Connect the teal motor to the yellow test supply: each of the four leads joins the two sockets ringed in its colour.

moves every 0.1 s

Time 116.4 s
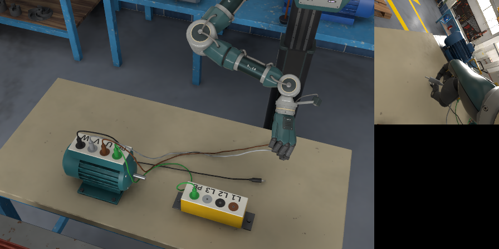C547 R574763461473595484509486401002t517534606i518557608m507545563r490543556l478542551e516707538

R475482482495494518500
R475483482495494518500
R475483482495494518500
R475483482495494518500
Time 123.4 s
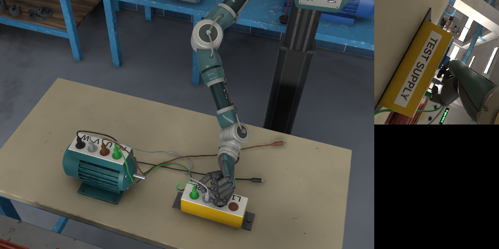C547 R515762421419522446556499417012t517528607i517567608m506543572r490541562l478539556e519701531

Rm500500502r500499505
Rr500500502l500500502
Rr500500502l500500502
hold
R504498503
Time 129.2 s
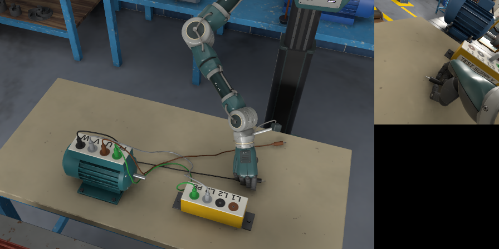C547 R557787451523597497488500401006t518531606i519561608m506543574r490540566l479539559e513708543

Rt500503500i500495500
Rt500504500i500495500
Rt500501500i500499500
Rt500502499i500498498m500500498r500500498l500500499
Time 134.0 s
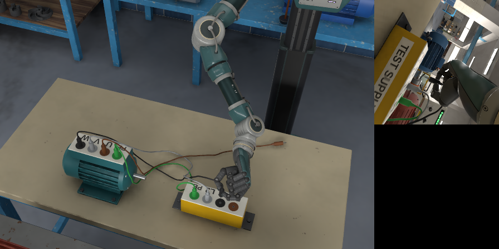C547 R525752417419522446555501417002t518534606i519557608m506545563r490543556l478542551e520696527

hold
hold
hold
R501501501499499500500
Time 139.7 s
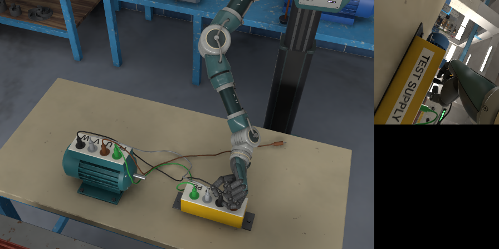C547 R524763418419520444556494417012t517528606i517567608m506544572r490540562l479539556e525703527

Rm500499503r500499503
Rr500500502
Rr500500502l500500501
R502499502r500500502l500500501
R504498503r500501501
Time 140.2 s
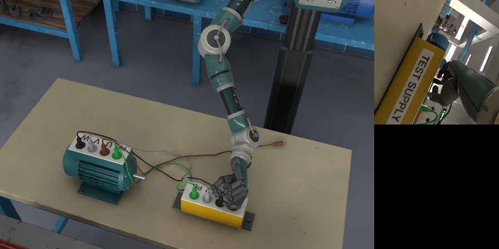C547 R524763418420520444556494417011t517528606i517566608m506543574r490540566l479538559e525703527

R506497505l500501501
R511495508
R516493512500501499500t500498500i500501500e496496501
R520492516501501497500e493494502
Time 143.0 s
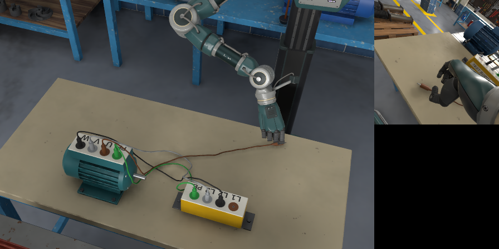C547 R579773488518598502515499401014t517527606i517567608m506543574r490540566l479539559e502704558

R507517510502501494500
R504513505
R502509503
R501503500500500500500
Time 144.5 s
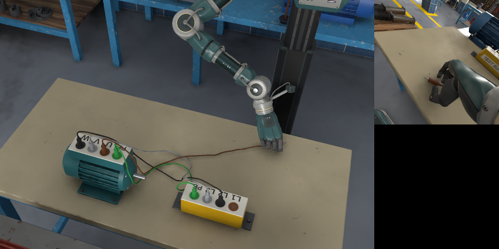C547 R581785489522597503516500401014t517527606i517567608m506543574r490540566l479539559e505709559

R502511501
R501506500
R501505501
Rt500504501i500496501
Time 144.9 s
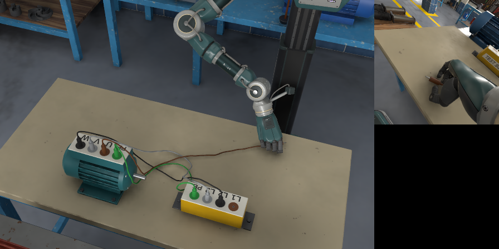C547 R581787489523597503516500401013t518527605i517567607m506543574r490540566l479539559e506711559

hold
Ri500496501
Rt500503501i501495501
hold
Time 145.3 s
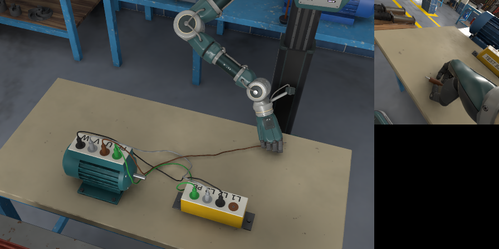C547 R581787489523597503516499401007t518530606i518561608m506543574r490540566l479539559e506711559

Rt499503501i500495500
Ri500495500
R500505502t499503501
Rt500499500i500499500
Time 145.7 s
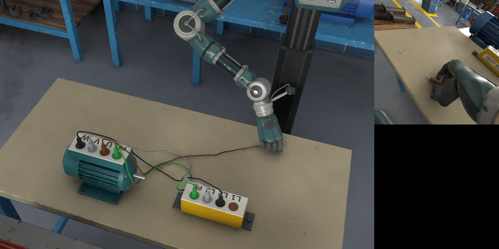C547 R581787489523597503516499401003t518532606i518558608m506543574r490540566l479539559e506711559

Rt500502499i500498498m500500498r500500498l500500499
Rt500504498i501496497m500500497r500500497l500500497
Ri501496498m500500497l501500497
R500503502t500504499i501495499m500500497r500500497
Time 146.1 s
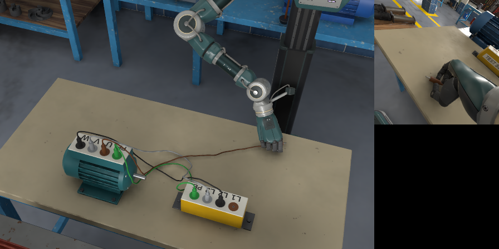C547 R581787489523597503516499401001t518534605i519558606m506543571r491540563l479539557e506711559

R500502502m500500497r500500497l501501498
R500498502m500500497l500500498
R500493502m500500497r500500497l500500498
R501487501i501494497m500500497l500500498
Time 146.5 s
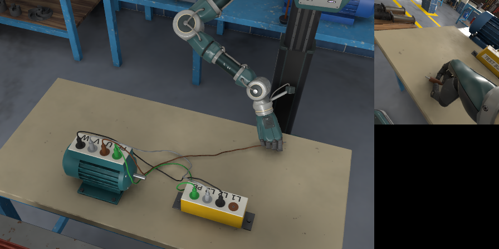C547 R581785489522597503516500401001t518534605i519558608m506544567r491540560l479540554e505710559

R501481501t500501499i501495498m500500497r499500497l500501498
R501481501t499499500i500497499m500501498r499501498
R501485501r499502499e495490497
R502491501m500500501r500501501
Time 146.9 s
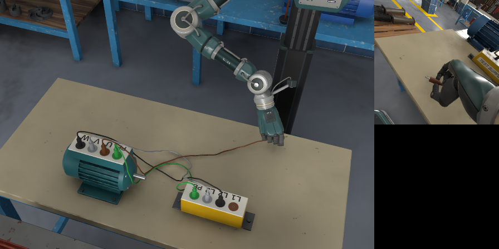C547 R581778489522597503516500401003t518533606i518558608m506544565r490541558l479541553e503707559

R501496500t500501499l500500501
hold
hold
hold
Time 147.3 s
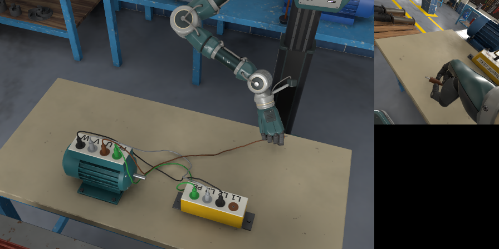C547 R581778489522597503516500401003t518533606i518558608m506544566r490541559l478541553e503706559

R500498498499500502500t501503499i501496498
R498496495499499504500t500505498i501494497m500501499r500501499l500500499
R496491489497498507500t500506498i501493497m500501498r500501498l500501498
R493488484496498511500
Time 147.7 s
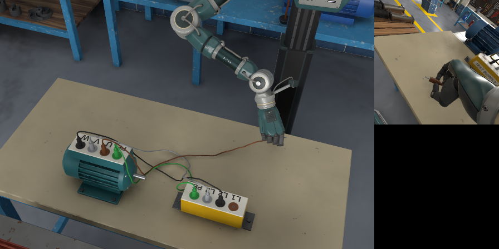C547 R579776486515599501517498402002t518534606i518557608m506545564r490542558l478541552e503705557

R490484479494497515500m500500498r500501498
R487482476493496517500
R486481474493496518500
R486481474493496518500
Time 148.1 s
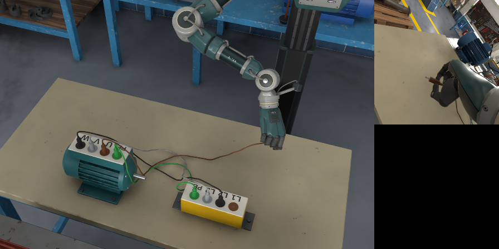C547 R572768475490599492524494403002t518534606i518557608m506545563r490543556l478542551e505702550

R487481474492496518500e505489482
R486481474492496518500
R486481474492496519500
R486482474493496519500
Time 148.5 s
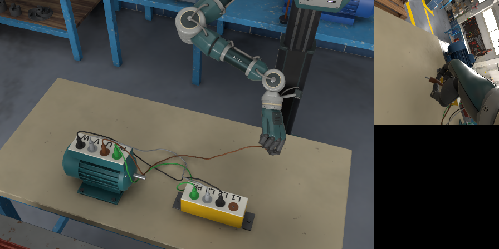C547 R564760463466592479532491406002t518534606i518557608m506545563r490543556l478542551e507698543

R486482474493496518500
R486482473492496518500
R486483474492496518500e506490486
R486484473492496518500
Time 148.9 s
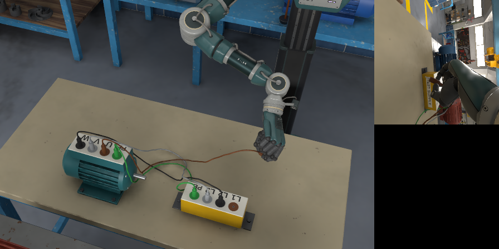C547 R557753451445577468540490409002t518534606i518557608m506545563r490543556l478542551e510695537

R484486471492496518500
R484490470493496518500t501507497i501492496
R482495468493496518500
R482499466492496518500t501508496i502491495e513500487
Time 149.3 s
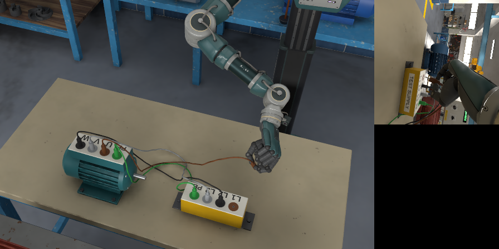C547 R548749437429556457547493412002t518534606i518557608m506545563r490543556l478542551e514693532

R481501465492496518500t501510495i502490494e515502487
R481502464492496518500t501511494i502489493e517504487
R481504467493496517500t502512494i503488493e517506488
R482505470494496515500t502513493i503487492e517507490
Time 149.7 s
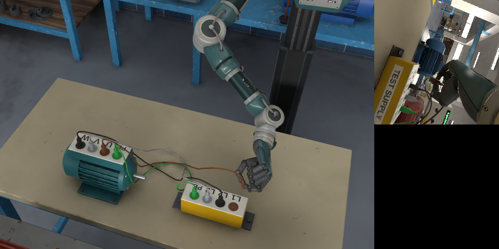C547 R539750421420532448553497416001t518534606i518557608m506545563r490543556l478542551e520694526

R485505476495497511500e516507491
R488505483496498507500
R493505491498499504500t501511494i503489493l500500499
R497504497t500507497i501492496
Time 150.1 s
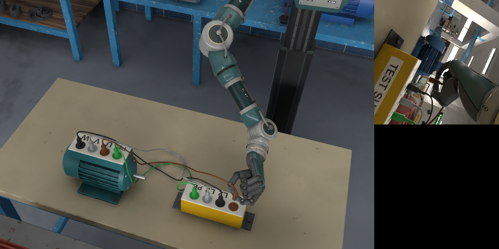C547 R534752414419522446556499417001t518534606i524556608m506545563r490543556l478542551e526697523

Rt500505498i499494497
R500500501i496494497
hold
Rt501506497
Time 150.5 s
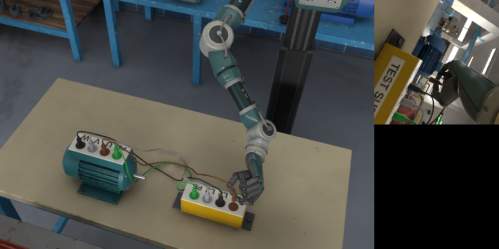C547 R534752414419522445556499417002t518534606i519557608m506545563r490543556l478542551e526697523

hold
hold
hold
R502500501
R502503502
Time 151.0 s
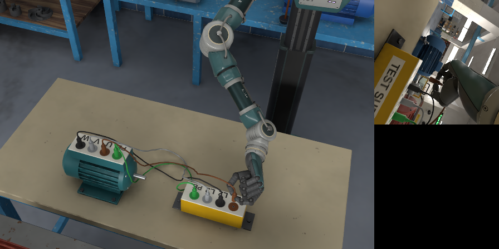C547 R534752414419522446556499417002t518534606i519557608m506545563r490543556l478542551e526697523

R503506502
R503508502500500501500
R503509502
R502510502
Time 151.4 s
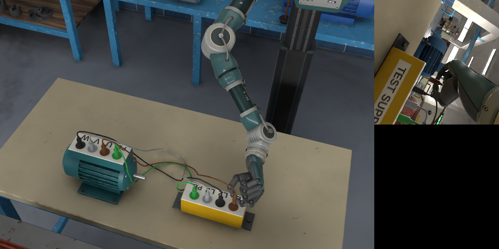C547 R534756415419521446556499417002t518534606i519557608m506545563r490543556l478542551e528700523

R501509502
R501507501
R501505501
R502503501
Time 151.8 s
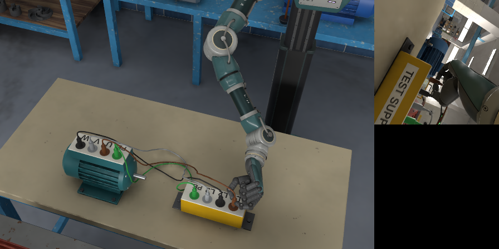C547 R534760415419521446556499417002t518534606i519557608m506545563r490543556l478542551e530702523

hold
hold
hold
hold
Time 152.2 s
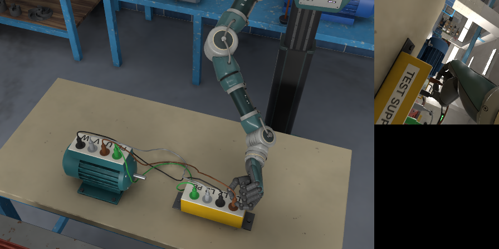C547 R534760415419522446556499417002t518534606i518557608m506545563r490543556l478542551e530702523

R501500501
R501502501t502509495i502490494l501500501
R501503501t502513493i503487492
R501505502t502516491i503484490
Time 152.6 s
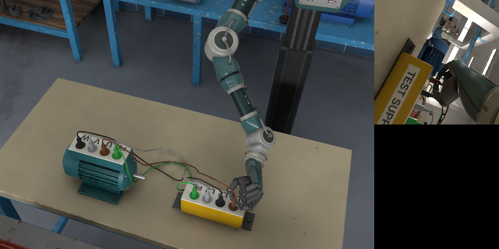C547 R534760415419521446555499417001t518534606i518557608m506545563r490543556l478542551e530702523

R501506502t503518490i504483489
R501507502t503520488i504481487
R501506502t504522487i505479485
R501508502t504523486i505478484
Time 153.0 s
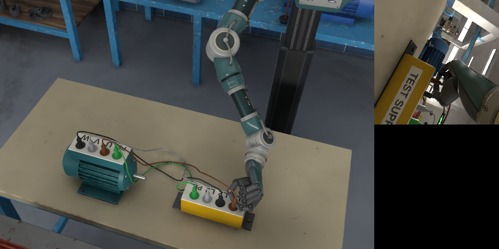C547 R534762415419521446555499417001t517535605i519557608m506545563r490543556l478542551e531703523

R501509502
R501510502
R500511503
R500512503
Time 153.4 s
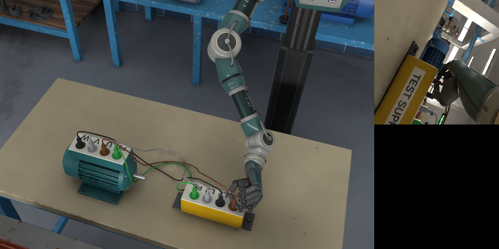C547 R534763415419521446555498417000t516535605i518557608m506545563r490543556l478542551e532704523

R501510503
R501511503
R501512503
R501508503
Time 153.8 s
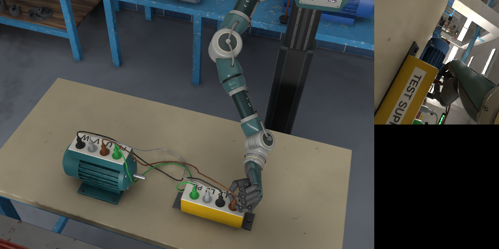C547 R534764415419521446555498417000t515536605i518557608m506545563r490543556l478542551e533705523

R502505502
R501504502
R501504502
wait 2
R502501501
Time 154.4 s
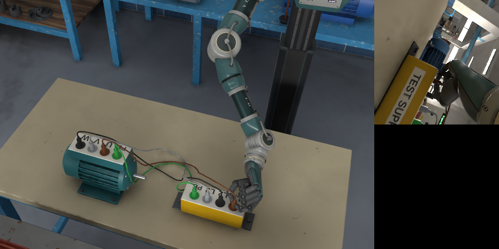C547 R534763415419522446555499417000t516535605i518557608m506545563r490543556l478542551e532704523

R502498501t504517490i504482489e499496498
R502497501t501506497i501493497e499496498
Rt499500500i500501500e500498499
R501498501t499499500
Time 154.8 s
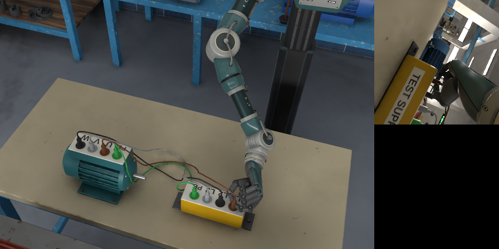C547 R534763415419522446556499417002t516534606i518558609m506545563r490543556l478542551e531703523

Rt500498500i500501500
Rt500498499i500501499
Rt500495499i499506499m500500502r500499501l500499501
Rt500492501i499509499m500499506r500500503l500498504
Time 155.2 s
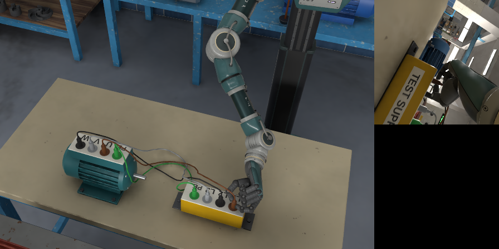C547 R534763415419522446556499417009t516530605i518563608m506544564r490543557l478541552e531703523

Rt500495501i499506500r500498506l500499503
Rt501499500i500502500m500500506r500499503l501499506
Rt501502500m500500506r500497504
Ri500499500r500498503l501499504
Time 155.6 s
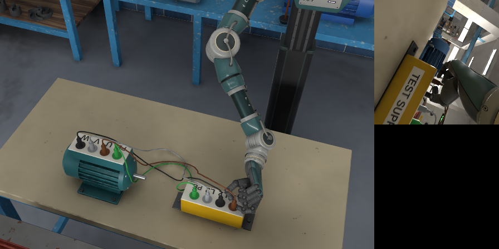C547 R534763415419522446556499417013t517527606i517567608m506544572r490540563l479539558e531703523

Rr500499503l500500502
Rr500500502l500500501
Rm500500501
Rr500501501
R504498503
R507497505
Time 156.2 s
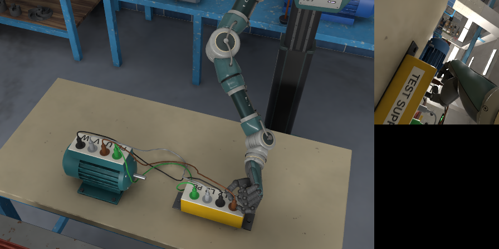C547 R535763415419522446556499417012t517528607i517566608m507543574r490540565l479539560e531703523

R511495508r500500501
R516493512t500498500i500501500
R523492517
R529492520i500501500
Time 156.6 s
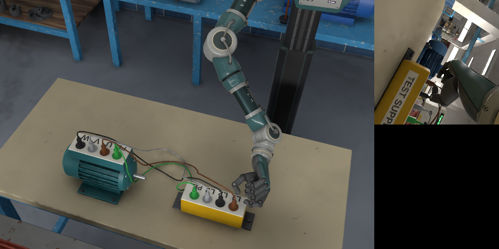C547 R541760420419522446556499417013t517527607i517567608m507543574r490540566l479539560e529703524

R534492523
R536492524e503501499
R537491525e504500498
R537488526e505501498
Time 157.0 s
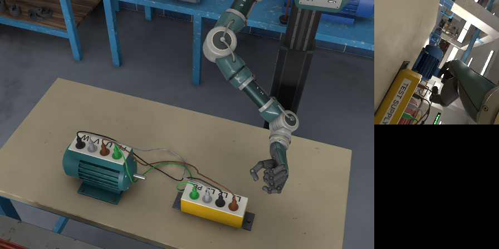C547 R556757429419522445556499417014t517526607i517567608m507543574r490540566l479539560e529703524

R534482525e503500498
R530474524e500496497
R526464522e497491496
R522458520e495487496
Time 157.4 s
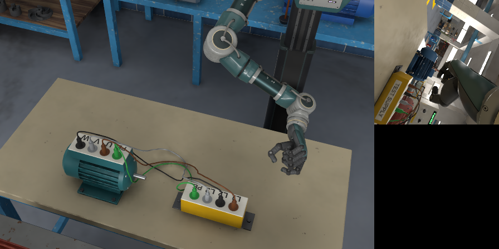C547 R569746439419522445556499417014t517526607i517567608m507543574r490540566l479539560e529701523

R518458518e495486496
R515462515e497487495
R511471511
R508481508
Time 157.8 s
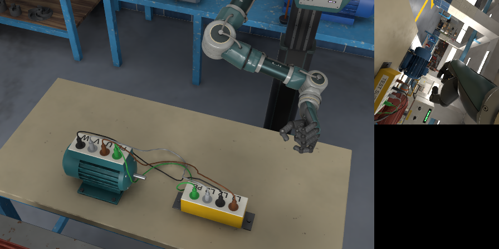C547 R575730445419522445556499417014t517526607i517567608m507543574r490540566l479539560e527696521

R504491504
R502497502
hold
hold
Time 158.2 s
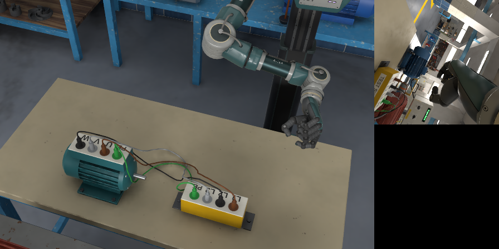C547 R575728446419521445556499417014t517526607i517567608m507543574r490540566l479539560e527696521

hold
hold
hold
hold
